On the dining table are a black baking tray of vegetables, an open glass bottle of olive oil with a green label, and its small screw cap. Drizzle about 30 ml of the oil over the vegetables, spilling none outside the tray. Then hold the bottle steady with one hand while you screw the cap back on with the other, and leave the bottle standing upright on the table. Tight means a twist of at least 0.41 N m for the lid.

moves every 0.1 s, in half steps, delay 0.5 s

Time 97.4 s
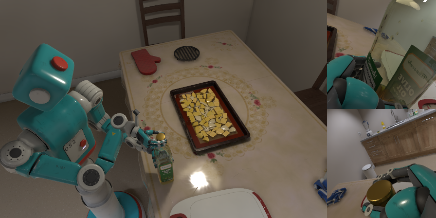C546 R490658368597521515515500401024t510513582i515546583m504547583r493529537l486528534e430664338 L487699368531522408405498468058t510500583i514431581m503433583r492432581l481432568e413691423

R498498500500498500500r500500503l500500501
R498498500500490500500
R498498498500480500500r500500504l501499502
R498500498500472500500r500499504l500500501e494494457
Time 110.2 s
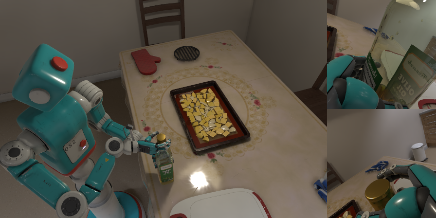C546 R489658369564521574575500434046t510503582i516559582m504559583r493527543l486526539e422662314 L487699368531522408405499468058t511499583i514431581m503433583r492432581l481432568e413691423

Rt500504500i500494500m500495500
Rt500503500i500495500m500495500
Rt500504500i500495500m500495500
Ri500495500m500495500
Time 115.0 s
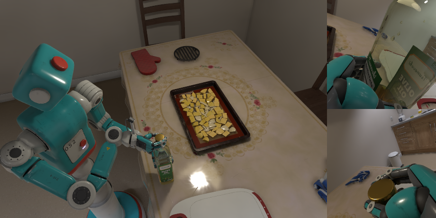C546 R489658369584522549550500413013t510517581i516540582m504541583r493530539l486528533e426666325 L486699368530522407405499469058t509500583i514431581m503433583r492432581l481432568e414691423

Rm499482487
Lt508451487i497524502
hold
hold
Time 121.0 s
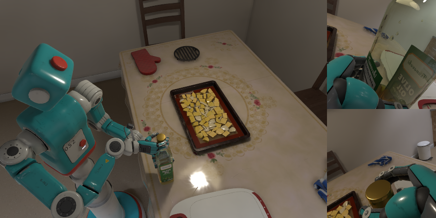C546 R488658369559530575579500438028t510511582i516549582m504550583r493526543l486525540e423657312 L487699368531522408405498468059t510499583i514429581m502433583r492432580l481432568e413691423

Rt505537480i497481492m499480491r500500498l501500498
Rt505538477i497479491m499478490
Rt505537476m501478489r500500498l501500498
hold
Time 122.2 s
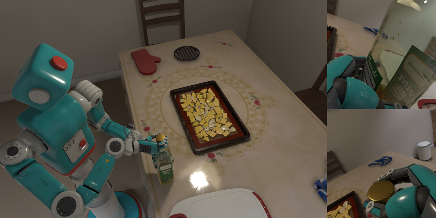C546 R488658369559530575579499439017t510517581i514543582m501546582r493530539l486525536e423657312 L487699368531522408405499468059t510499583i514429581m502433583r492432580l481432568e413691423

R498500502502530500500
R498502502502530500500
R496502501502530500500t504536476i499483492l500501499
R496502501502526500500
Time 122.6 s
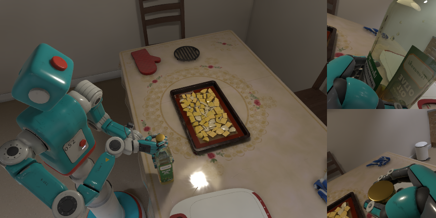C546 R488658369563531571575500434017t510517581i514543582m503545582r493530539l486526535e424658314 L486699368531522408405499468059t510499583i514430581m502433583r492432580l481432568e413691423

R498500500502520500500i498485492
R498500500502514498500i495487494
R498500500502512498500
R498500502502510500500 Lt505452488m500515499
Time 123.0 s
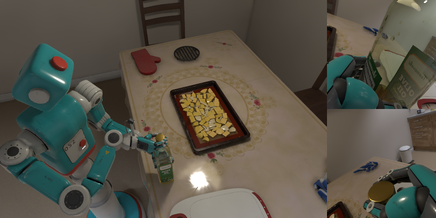C546 R489658369576531558561499421016t510517581i514542582m503545582r493531540l486526535e427659320 L486699368531522407405498468059t509500583i514430581m503433583r492432580l481432568e413691423

R498500502502510500500
R496500499502510500500i497485493
R496500499500510498500
R498500500500510498500
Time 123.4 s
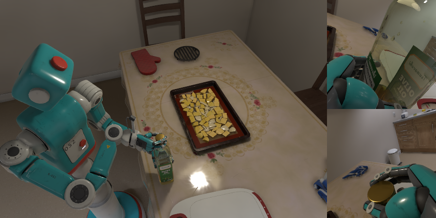C546 R489658369582531549552499414016t510516581i518540581m503544582r493531540l486527534e428660323 L486699368530522407405498469059t509500583i514430581m503433583r492432580l481432568e414691423

R498500500502510500500
R498500500502510500500e507496509 Lt506452488
R496500499502510498500
R496500499500510498500t506538475
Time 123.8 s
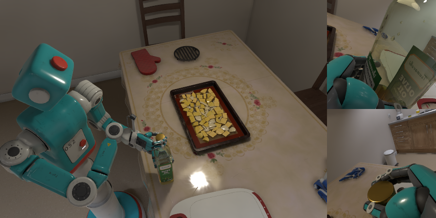C546 R489658369584531545548500412016t509516581i518541582m503544583r493531540l486527534e429660325 L486699368530522407405498469059t509500583i514430581m503433583r492432580l481432568e414691424

R498500502500512498500t506537477m499482488
R498500502502518500500
R498500500502520500500
R498500500500522498500t506537476i494486493
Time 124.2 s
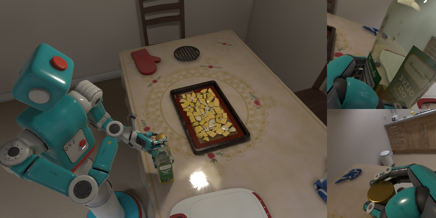C546 R489658368586531541543500410016t509516581i519539581m504544583r493531540l486527534e429660326 L487699368530522407405498469059t510500583i514430581m503433583r492432580l481432568e414691424

R498500500500520498500 L498502500
R496500499502514498500
R496500499502510498500
R498500500502510498500t506536477i497487494m496483488r500499499
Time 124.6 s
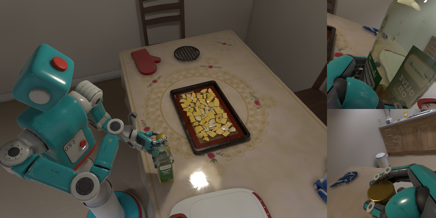C546 R489658368589531532534500406015t510517581i519539581m507543583r493531540l486527534e431660330 L487699368530522407405498469059t510500583i514430581m503433583r492432580l481432568e414691424

R498500500502510498500
R498500500502510498500
hold
hold
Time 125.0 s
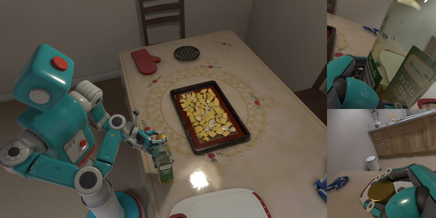C546 R489658368592531524526500403014t510517581i516539581m507543583r493531540l486527534e431660333 L486699368530522407405498469059t510500583i515430581m503433583r492432580l481432568e414691423

R496500499503504496500
hold
hold
R498498500500500500500
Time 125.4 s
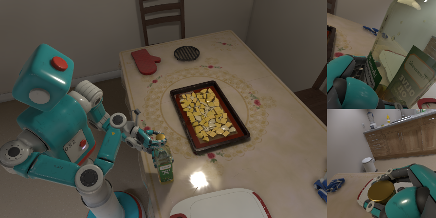C546 R489658368593532520521499402015t511517581i516541582m505542583r493531540l486527534e432660335 L487699368530522407405498469059t510500583i515430581m503433583r492432580l481432568e414691424

hold
Rm498483486r500499500 Lt506451487
hold
Rt504533482i498486494m498484489 L498502498t505458492i498522503m499512499r500505501
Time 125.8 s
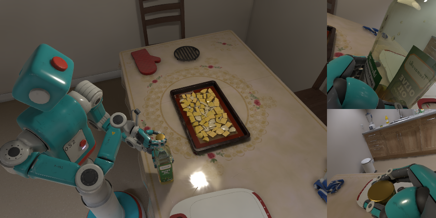C546 R489658368593531520521499402015t511517581i516541582m505543583r493531540l486527534e432660335 L486699368530522407405498469059t510500583i515430581m503433583r492432580l481432568e414691424

Rt501515495i499494498m500492496 Lt502482500i499509502m499505500r500502500
Rt500499500i499500500m501500500r500501500 Lt500501500i500499500m500499500r500499500l500499500
Rt500497500i499502500m500503500r500501500 Lt500503500i500498499m500497500r500497499l500497498
Rt500496500i500504500m499505500r500499500 L498502500t500504500i499496498m500495499r500495498
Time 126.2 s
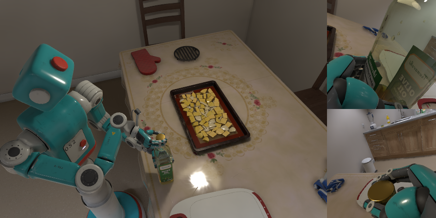C546 R490658368593532520522499402016t511517581i516542582m505543583r493531540l486527534e432660334 L487699368530522407405498469059t511500583i515430581m503433583r492432580l481432568e414691424

Rt500488500i500514500m499515498l500500501 Lt499510496i499488491m500487493r500489494l499490492
Rt500484501i500522500m499521498r500497501l500498502 Lt498516491i499487490m500489493r499490494
R496500499t500488501i499515500m499514499r501496502l500499503 Li500494495
Rm499505500 Lt499507496i500502502
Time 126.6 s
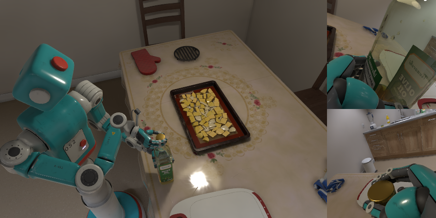C546 R490658368593532520522499402019t510515581i516544582m506544584r493532541l486527534e432660334 L487699368530522407405498468063t511503582i515427580m503432583r493431580l481432568e414691423

Ri500499500l500500501 Lt500500499
Ri501500500r500498502l500500501 Lt501500499i500499499m500496497r500495497l500497497
R492494499500498498500i500501500l500500502 L493498509t501503497
R484490496502496498500t500498500i500502500m500502500r500498502 L488498525i500497498l499497497
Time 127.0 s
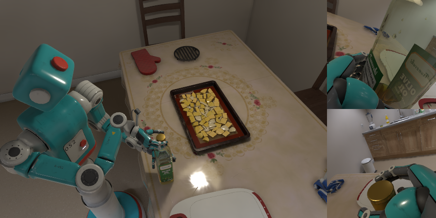C546 R489658368593531520521499402055t510499582i516564583m505564582r493529542l486526536e432660335 L487700368531522408405498468063t510519575i514415571m503419576r492420574l481423561e413691423

R473480490502488498500e497492469 L484496552l499498498
R464472482500480500500t500497500i500502500m500503500r500501500e494482448 L480494576
R458468471500474500500e482492435 L488490589
R456468457500470500500i500502500m500502500r500501499e467506424 L503484589
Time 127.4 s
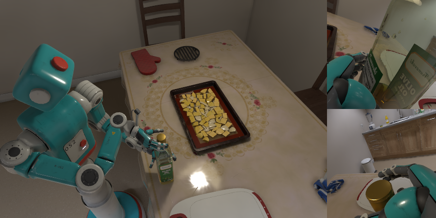C546 R489658368593531520521499402056t510498582i516564583m504564583r494526544l486526538e432660334 L486700369531522408405498468063t510521573i514416573m503416574r492415571l481420559e413691423

R458470445500468500500 L510482570
R461472439500466500500t500499500 L507484548
R464474442500468500500 L502490525
R467476449500474498500
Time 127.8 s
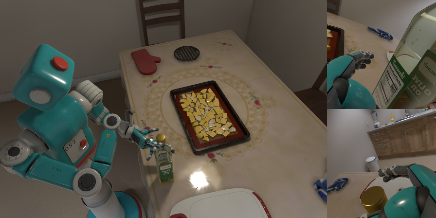C546 R484654366591530529531500405061t510495582i516566583m504566583r494526545l486526539e430658325 L484699381531522408405498468063t510523572i514415572m503415573r492414571l480419557e410685437

R475480462500480498500e451484450
R484488475500486500500
R490494488
R495496495500498500500
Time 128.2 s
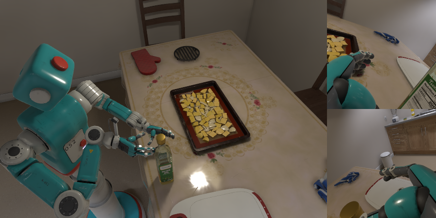C546 R476648355581531550552500415063t510494582i516568583m504568583r494526544l486526539e419659308 L486696394531522408405498468063t510523572i514415572m503415573r492414571l480419556e412678446

hold
hold
hold
hold
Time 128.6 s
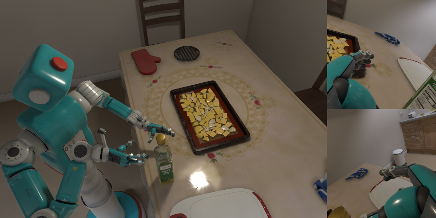C546 R471644348574530560563500422063t510494582i516568583m504568583r494526544l486526539e411656300 L486696394531522408405498468063t510523572i514415572m503415573r492414571l480419556e412678446

R498500500
R498502500 L498500502
hold
hold
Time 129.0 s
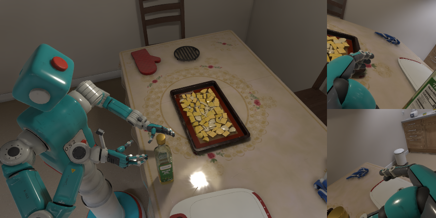C546 R471644348574530560563500423063t510494582i516568583m504568583r494526544l486526539e411656300 L486696394531522408405498468063t510523572i514415572m503415573r492414571l480419556e412678446

hold
hold
hold
hold
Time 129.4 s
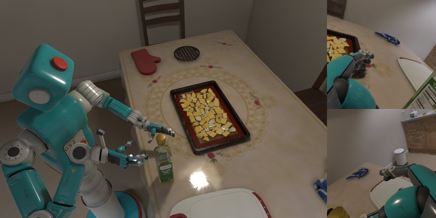C546 R471645348574530560563500423063t510494582i516568583m504568583r494526544l486526539e411656300 L486696394531522408405498468063t510523572i514415572m503415573r492414571l480419556e412678446

hold
hold
hold
hold
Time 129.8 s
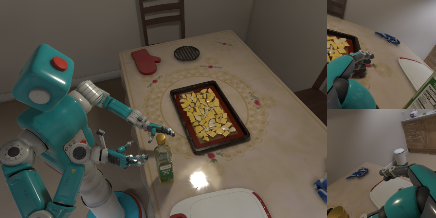C546 R471645348574530560563500422063t510494582i516568583m504568583r494526544l486526539e411656300 L486696394531522408405498468063t510523572i514415572m503415573r492414571l480419556e412678446

hold
hold
hold
hold
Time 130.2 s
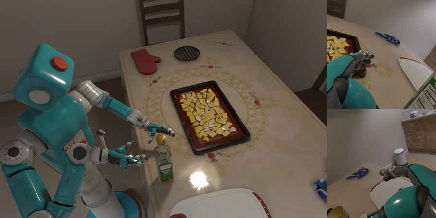C546 R471645348574530560563500422063t510494582i516568583m504568583r494526544l486526539e411656300 L486696394531522408405498468063t510523572i514415572m503415573r492414571l480419556e412678446

hold
hold
hold
hold
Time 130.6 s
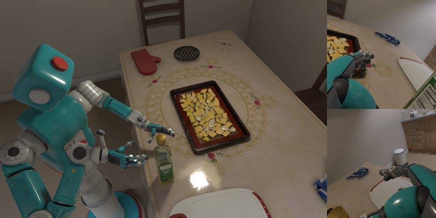C546 R471645348574530560563500422063t510494582i516568583m504568583r494526544l486526539e411656300 L486696394531522408405498468063t510523572i514415572m503415573r492414571l480419556e412678446

hold
hold
hold
hold
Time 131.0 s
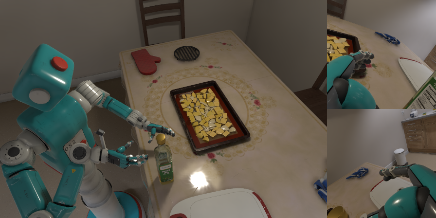C546 R471645348574530560563500422063t510494582i516568583m504568583r494526544l486526539e411656300 L486696394531522408405498468063t510523572i514415572m503415573r492414571l480419556e412678446

done
